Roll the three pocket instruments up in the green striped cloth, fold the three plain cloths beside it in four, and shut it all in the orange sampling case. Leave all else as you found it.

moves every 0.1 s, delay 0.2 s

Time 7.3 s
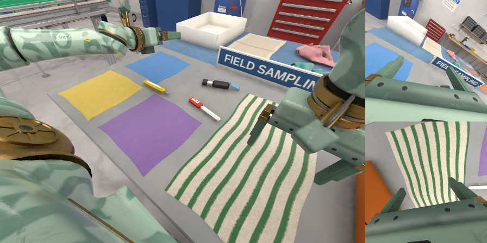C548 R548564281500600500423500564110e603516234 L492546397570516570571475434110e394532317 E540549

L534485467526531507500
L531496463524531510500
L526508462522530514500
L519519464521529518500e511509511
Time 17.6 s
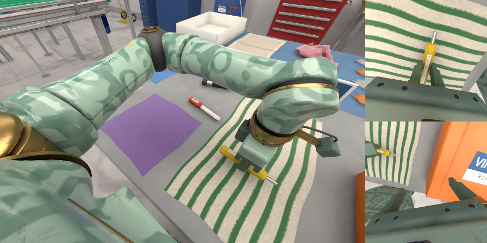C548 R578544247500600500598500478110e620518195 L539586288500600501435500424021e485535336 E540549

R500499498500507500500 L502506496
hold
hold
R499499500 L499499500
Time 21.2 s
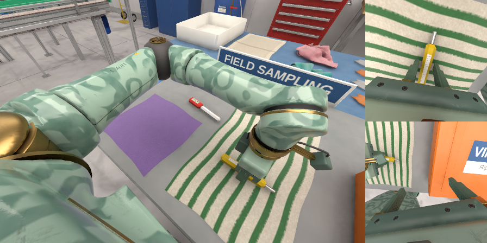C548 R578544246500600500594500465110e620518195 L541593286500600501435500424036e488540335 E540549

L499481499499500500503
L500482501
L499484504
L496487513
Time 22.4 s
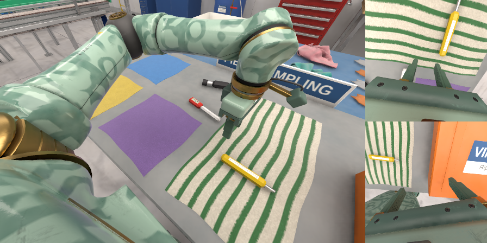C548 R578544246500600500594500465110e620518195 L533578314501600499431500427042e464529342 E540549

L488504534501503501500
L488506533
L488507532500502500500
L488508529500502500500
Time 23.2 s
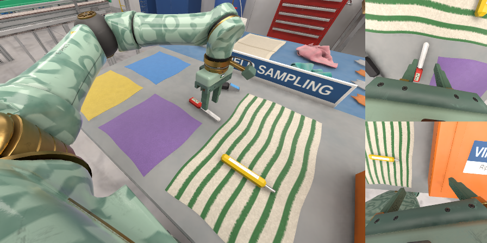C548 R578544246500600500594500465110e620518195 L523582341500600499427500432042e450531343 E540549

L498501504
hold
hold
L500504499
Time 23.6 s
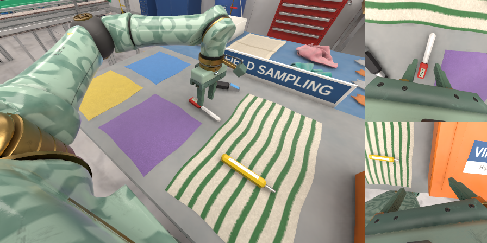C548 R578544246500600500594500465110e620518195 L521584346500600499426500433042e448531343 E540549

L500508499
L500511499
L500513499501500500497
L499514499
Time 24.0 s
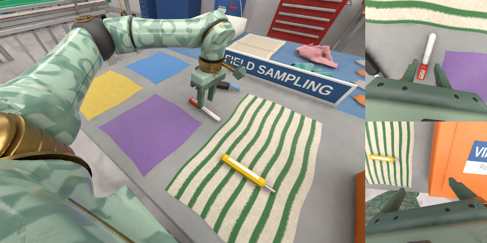C548 R578544246500600500594500465110e620518195 L521587345500600499426500433042e449533343 E540549

L500514499500501500500
L500512499
L500510499
L499505500
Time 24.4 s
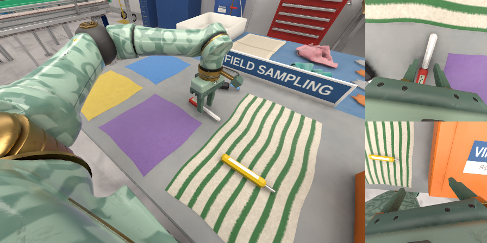C548 R578544246500600500594500465110e620518195 L521592345500600500425500434039e449535343 E540549

L499502500
hold
hold
L500499499500500500470
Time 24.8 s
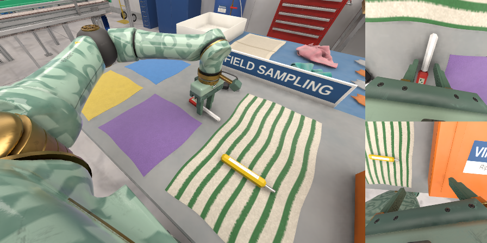C548 R578544246500600500594500465110e620518195 L521594345500600500425500434039e449536343 E540549

hold
hold
hold
hold
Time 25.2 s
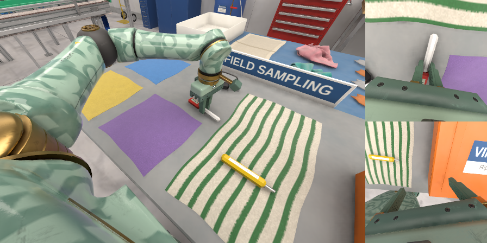C548 R578544246500600500594500465110e620518195 L521594345500600500425500434015e449536343 E540549

L500499500500500500494
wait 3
L499492499
L499484499
L500478498
L500477497500499500500
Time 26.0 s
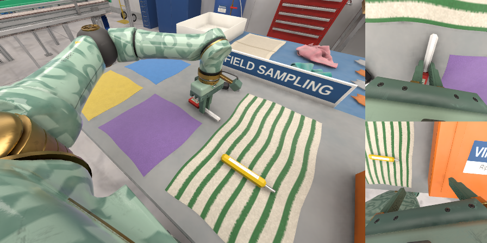C548 R578544246500600500594500465110e620518195 L521592345500600500425500434015e448535343 E540549

L500480495
L501484492500499500500
L503486480500499500500
L506487468500498500500
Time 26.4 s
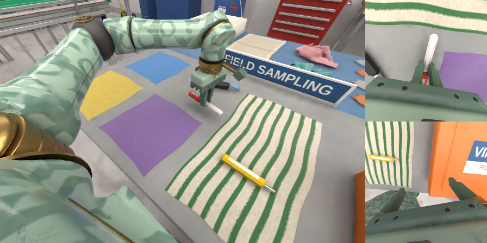C548 R578544246500600500594500465110e620518195 L521584344500600500426500433015e449531343 E540549

L508489456500497500500
L510491449500497500500
L511493447499497500500
L511495448499497500500
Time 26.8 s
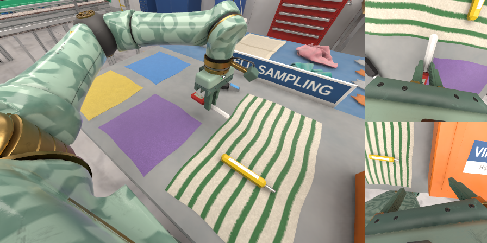C548 R578544246500600500594500465110e620518195 L524579329500600500428500430015e454529343 E540549

L511498450499497500500e529499497
L511500452499497500500
L511502453499497500500
L511504452499497500500
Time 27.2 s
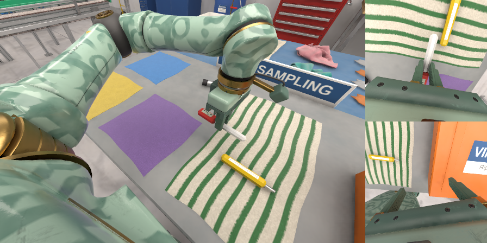C548 R578545246500600500594500465110e620518195 L529577308500600500431500427015e467529341 E540549

L510504455499497500500
L509505460499498500500
L508506469500498500500
L507507478
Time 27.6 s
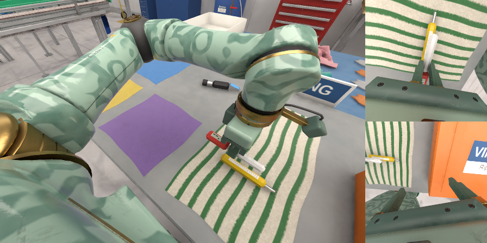C548 R578545246500600500594500465110e620518195 L533579288500600500435500424015e482532337 E540549

L505509487
L503512493
L501513496
L501511497
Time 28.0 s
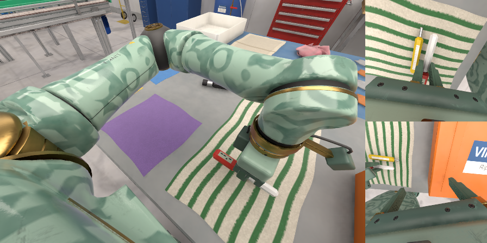C548 R578545246500600500594500465110e620518195 L536582280500600500436500423015e489535334 E540549

L501506498
hold
L499500500
hold
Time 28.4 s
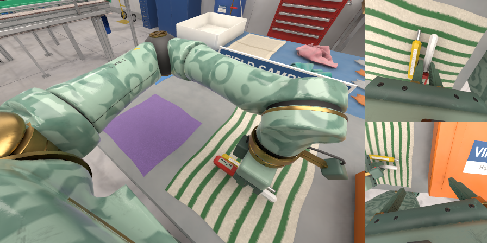C548 R578545246500600500594500465110e620518195 L537587279500600500436500424015e489537334 E540549

hold
hold
L500503500
L500507500
L500510500
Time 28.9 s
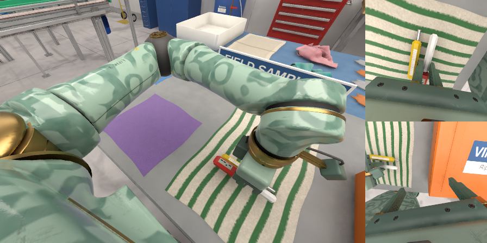C548 R578545246500600500594500465110e620518195 L537587279500600500436500424015e489537334 E540549

L500510500
L500509500
L500508500
L500505500
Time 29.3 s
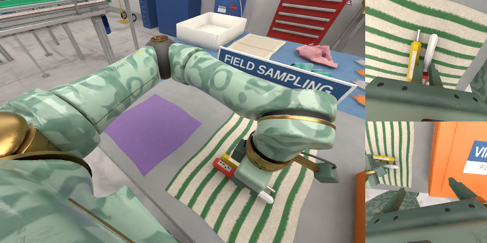C548 R578545246500600500594500465110e620518195 L537591279500600500436500424015e489540334 E540549

hold
hold
hold
hold
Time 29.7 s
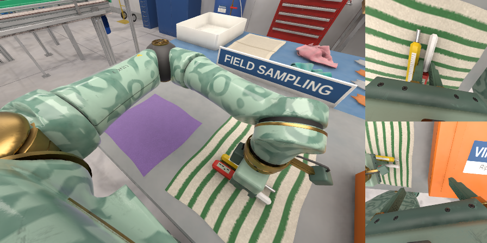C548 R578545246500600500594500465110e620518195 L537593279500600500436500424015e489541334 E540549

L499500500
L499502500
L500503499
L500502499
L500502500
L499502500
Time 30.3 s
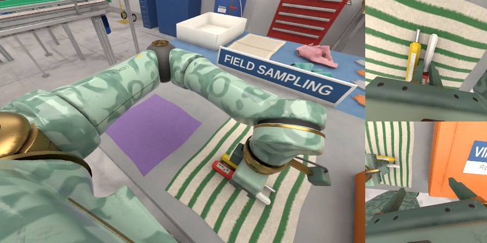C548 R578545246500600500594500465110e620518195 L537594279500600500436500424015e489542334 E540549

L499499500
hold
hold
hold
hold
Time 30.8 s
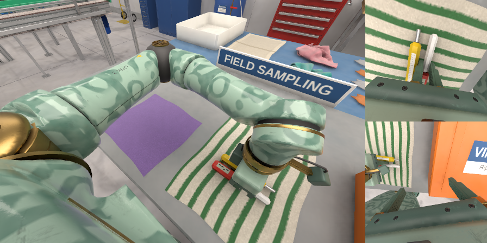C548 R578545246500600500594500465110e620518195 L537594280500600500436500424015e489542334 E540549

hold
L500500499500500500510
L500500499500500500506
hold
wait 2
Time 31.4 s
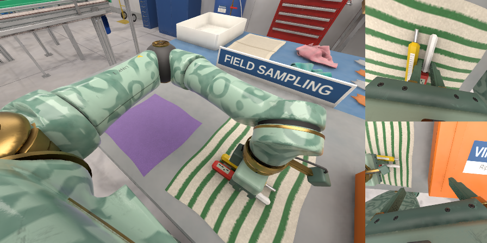C548 R578545246500600500594500465110e620518195 L537594279500600500436500424021e489542334 E540549

hold
L499494500
L499489500
L500486499
L500485499500500499500
L500484499
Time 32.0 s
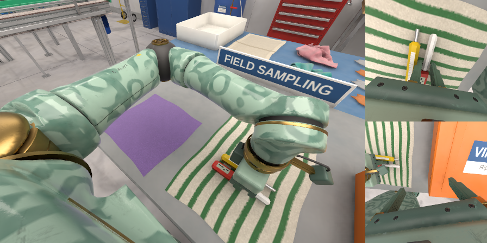C548 R578545246500600500594500465110e620518195 L537591280500600500436500423021e489540334 E540549

L499484500500500500503
L499485503
L500487507500499500503
L500487518500498500500
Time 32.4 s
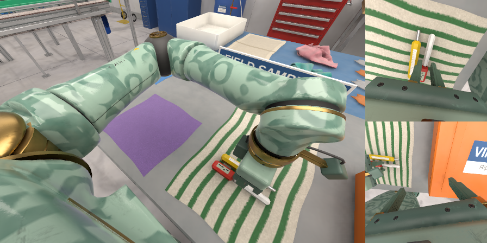C548 R578545246500600500594500465110e620518195 L537585279500600500435500424024e489536334 E540549

L499487528500497500504
L499488538500496500500
L500488545500495500503
L500488550500494500500
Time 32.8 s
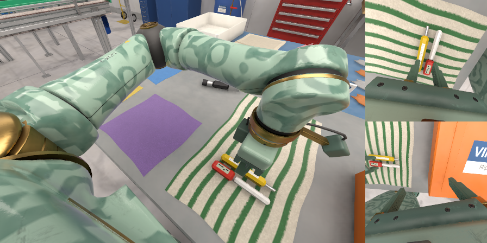C548 R578545246500600500594500465110e620518195 L537580287500600500438500422031e484533336 E540549

L500489553500494500504
L500492554501495500500
L501493553501495500503
L501496550501494500500
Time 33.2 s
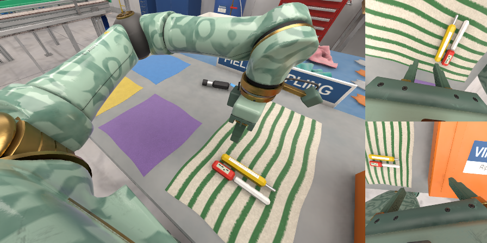C548 R578545246500600500594500465110e620518195 L537575310500600499445499417038e470528341 E540549

L502498547501494500503
L502501547501495500500
L503502549501495500503
L503503550501494500500
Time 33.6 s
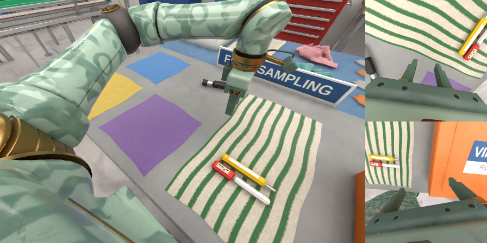C548 R578545246500600500594500465110e620518195 L538574331500600499452499412044e466527341 E540549

L504504551501494500500
L504505551501494500500
L504505549501495499505
L504506546501495499500
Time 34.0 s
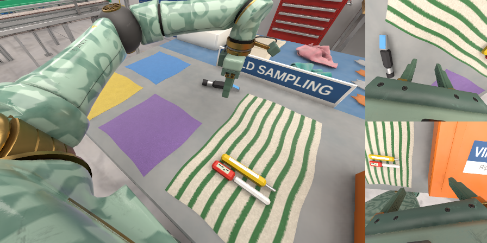C548 R578545246500600500594500465110e620518195 L539575353500600499459499409047e469527341 E540549

L504507542501495500503
L504508535501496500500
L504508529501496500500
L503508520501497500500
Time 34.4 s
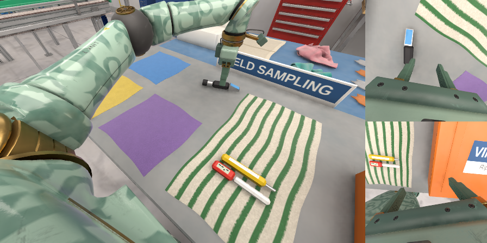C548 R578545246500600500594500465110e620518195 L541578372501600499466499406055e477528339 E540549

L503509513501498500500
L502510509501498500500
L501510507
hold
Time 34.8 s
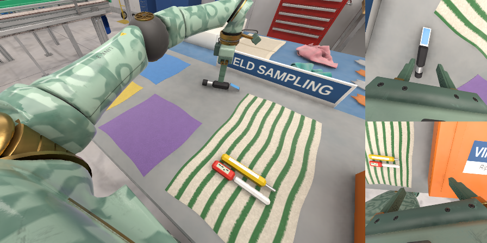C548 R578545246500600500594500465110e620518195 L542582380501600499470499405055e484530336 E540549

hold
L500500499
hold
L500500500
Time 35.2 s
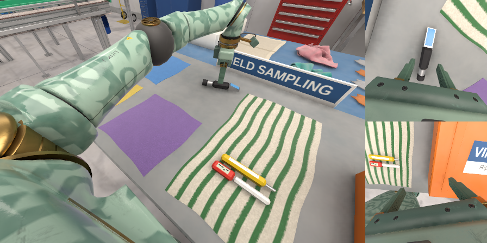C548 R578545246500600500594500465110e620518195 L542584381501600500471500404055e485531336 E540549

hold
L500501499
L500504499
L500508500500500500497
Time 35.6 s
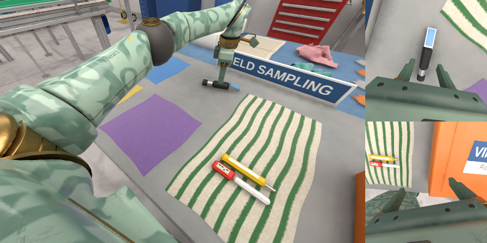C548 R578545246500600500594500465110e620518195 L542584382501600500471500404055e485531336 E540549

L500511501500499500497
L501512500
L501512500
L500511500
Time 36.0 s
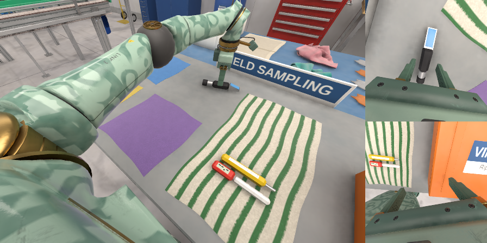C548 R578545246500600500594500465110e620518195 L542588382501600500471500404052e486534336 E540549

L500509500
L500506500
L500503500500500500497
hold
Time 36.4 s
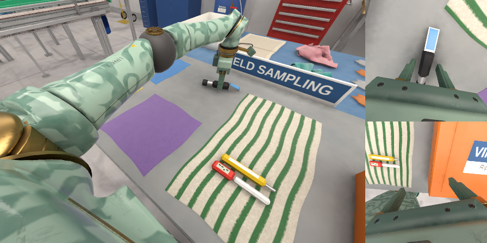C548 R578545246500600500594500465110e620518195 L542592382501600500471500404052e486536336 E540549

hold
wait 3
L499499499500500500470
hold
hold
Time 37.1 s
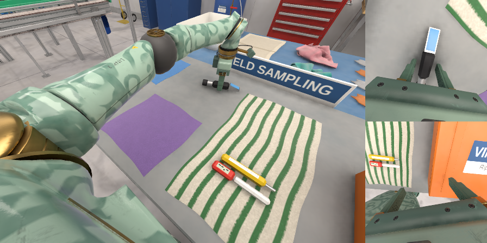C548 R578545246500600500594500465110e620518195 L542593382500600499471500404049e486536336 E540549

hold
hold
L500499500
hold
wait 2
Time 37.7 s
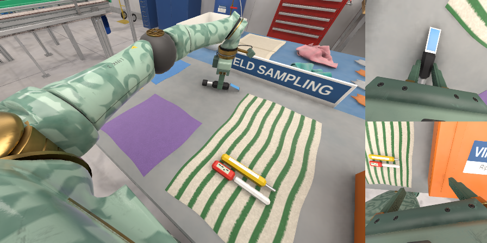C548 R578545246500600500594500465110e620518195 L542593382500600499471500404027e486536336 E540549

L500493499
L500486498
L499481498
L499479497
L499480497500501500500
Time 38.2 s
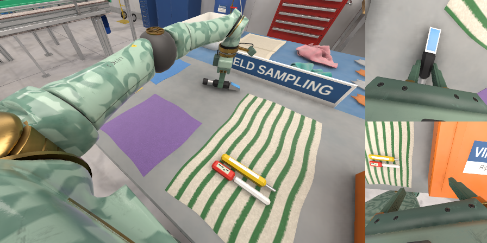C548 R578545246500600500594500465110e620518195 L542590381500600499471500404027e486534336 E540549

L499483495
L499485489500502500500
L499487481500502500500
L499488472500504500500
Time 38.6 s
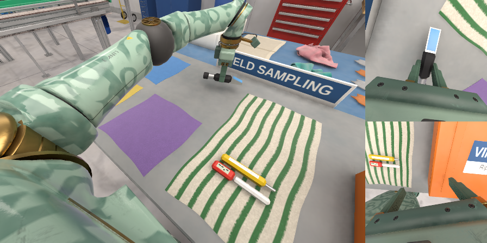C548 R578545246500600500594500465110e620518195 L542582380500600500470500404027e483530336 E540549

L498489463500505500500
L498489454499506500500
L498489449499506500500
L499491445499507500500
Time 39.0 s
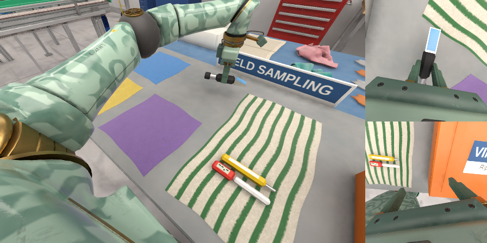C548 R578545246500600500594500465110e620518195 L542578367500600501465501407027e473527340 E540549

L499492444499507500500
L498493445499507500500
L498495447499507500500
L498497451499506500500
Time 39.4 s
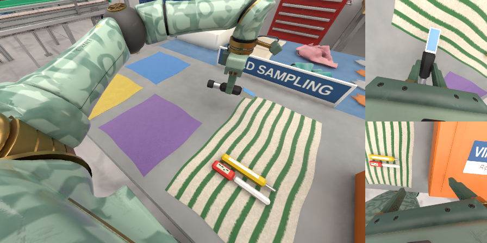C548 R578545246500600500594500465110e620518195 L541574345501600500456500410027e468526341 E540549

L498499453499505500500
L498499454500505500500
L497500452500506500500
L497500450499506500500
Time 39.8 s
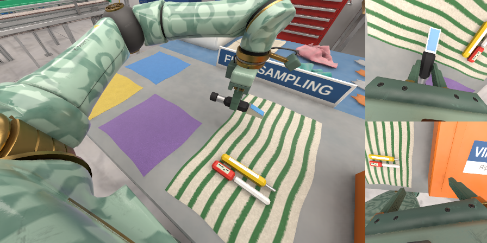C548 R578545246500600500594500465110e620518195 L540574325501600500448500414027e470526340 E540549

L497501450499506501500
L497501452499505501500
L498502456499505500500
L498502460499505500500
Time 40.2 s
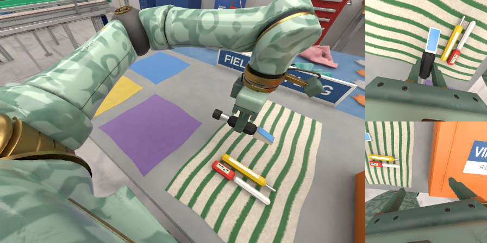C548 R578545246500600500594500465110e620518195 L539574304500600500441500419027e477527339 E540549

L498502465500504500500
L499502472
L500503479499501500500
L500505487499501500500
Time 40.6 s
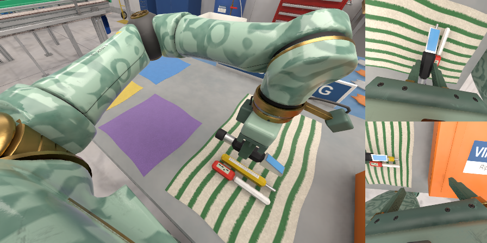C548 R578545246500600500594500465110e620518195 L538575289500600500436500423027e485529336 E540549

L501507492
L501511495
L501513496
L500512496
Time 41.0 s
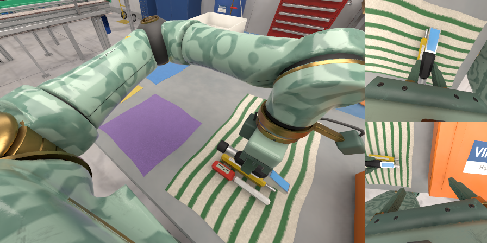C548 R578545246500600500594500465110e620518195 L539578284500600499436500423027e488532335 E540549

L500510497
L500506498
hold
hold
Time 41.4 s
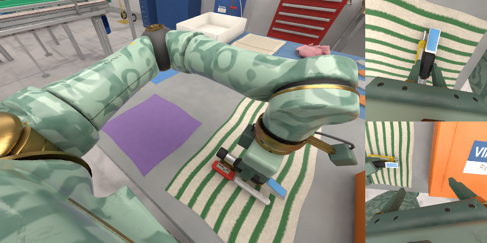C548 R578545246500600500594500465110e620518195 L539583282500600499436500423027e488535334 E540549

hold
L500501500
L500503500
L499505500
L499506500
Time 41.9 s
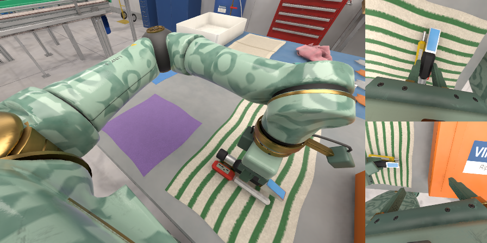C548 R578545246500600500594500465110e620518195 L539584282500600499436500423027e488535335 E540549

L500506500
L500504499
L500502499
hold
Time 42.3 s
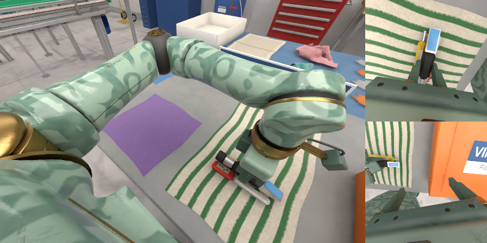C548 R578545246500600500594500465110e620518195 L539587282500600499436500423027e488537335 E540549

hold
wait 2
L499500500
L499501500
L499502499
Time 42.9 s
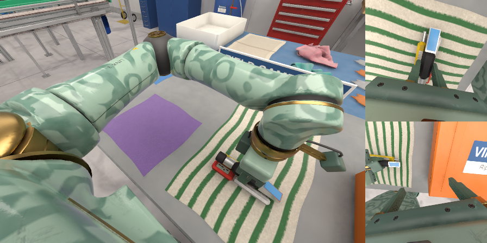C548 R578545246500600500594500465110e620518195 L539587282500600499436500423027e488537335 E540549

L500499499
L500499500
hold
hold
hold
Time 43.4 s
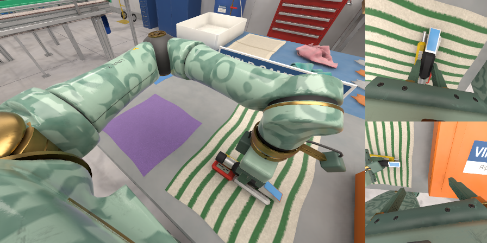C548 R578545246500600500594500465110e620518195 L539587282500600499436500423027e488537335 E540549

hold
hold
L499499499
hold
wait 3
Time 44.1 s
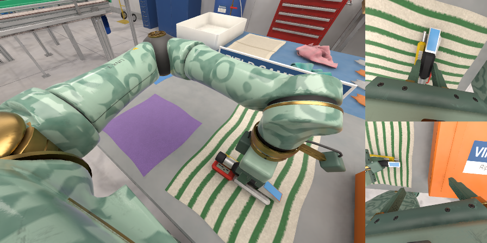C548 R578545246500600500594500465110e620518195 L539587282500600499436500423027e488537335 E540549

L500500500
L500501500
L499502500
L500499500
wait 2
L499499499
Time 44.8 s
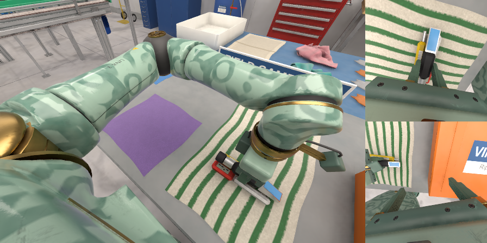C548 R578545246500600500594500465110e620518195 L539587282500600500436500423027e488537335 E540549

hold
hold
L499500500500500500510
L499500500500500500504
